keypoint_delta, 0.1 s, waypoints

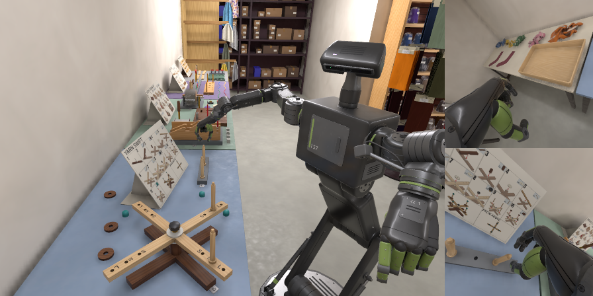R -88 592 1402, -1 100 0, -96 -1 26, 28, tips 15 25 124, 23 68 125, 6 68 125, -10 40 66, -21 39 59. L 293 398 374, 0 100 0, 57 0 82, 38, tips 15 -11 114, 15 -83 115, 6 -43 74, -10 -40 66, -21 -39 59. Base. Camera 772, 1 42 91, 100 -1 0

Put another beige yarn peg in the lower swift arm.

R501503500504501501495501503t500500500i500500500m500500500r500500500l500500500 L499500500498500496503500503t500499500i500500500m500500499r500501500l501501499 B500500500
